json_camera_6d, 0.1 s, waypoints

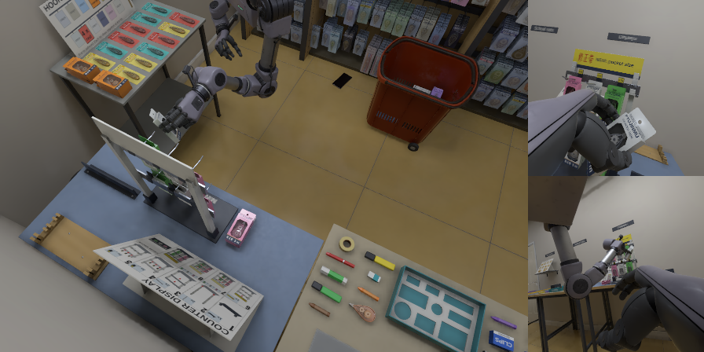R -132 -559 1467, 59 80 9, -45 42 -79, 64, tips 15 7 124, 24 86 125, 5 86 126, -11 40 66, -27 38 60. L -319 -173 1030, -80 55 23, -15 -57 81, 50, tips 15 -13 125, 23 -79 125, 5 -78 125, -12 -43 55, -28 -41 51. Base. Camera 1072, -1 -48 -88
{"right": {"position": [-0.132, -0.559, 1.467], "rotation": [0.673, -0.426, -0.605, -0.448, 0.417, -0.791], "gripper": 0.064, "thumb": [0.015, 0.007, 0.124], "index": [0.024, 0.086, 0.125], "middle": [0.005, 0.086, 0.126], "ring": [-0.011, 0.040, 0.066], "little": [-0.027, 0.038, 0.060]}, "left": {"position": [-0.319, -0.173, 1.030], "rotation": [-0.574, -0.611, -0.545, -0.155, -0.573, 0.805], "gripper": 0.050, "thumb": [0.015, -0.013, 0.125], "index": [0.023, -0.079, 0.125], "middle": [0.005, -0.078, 0.125], "ring": [-0.012, -0.043, 0.055], "little": [-0.028, -0.041, 0.051]}, "base": [0.000, 0.000, 0.000]}

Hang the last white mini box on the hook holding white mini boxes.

{"right": {"position": [-0.132, -0.558, 1.467], "rotation": [0.671, -0.425, -0.607, -0.452, 0.414, -0.790], "gripper": 0.063, "thumb": [0.015, 0.007, 0.124], "index": [0.024, 0.086, 0.125], "middle": [0.005, 0.086, 0.126], "ring": [-0.011, 0.040, 0.066], "little": [-0.027, 0.038, 0.059]}, "left": {"position": [-0.287, -0.161, 1.014], "rotation": [-0.493, -0.541, -0.681, -0.370, -0.578, 0.727], "gripper": 0.035, "thumb": [0.015, -0.028, 0.122], "index": [0.022, -0.072, 0.124], "middle": [0.005, -0.070, 0.123], "ring": [-0.012, -0.042, 0.057], "little": [-0.027, -0.040, 0.051]}, "base": [0.000, 0.000, 0.001]}
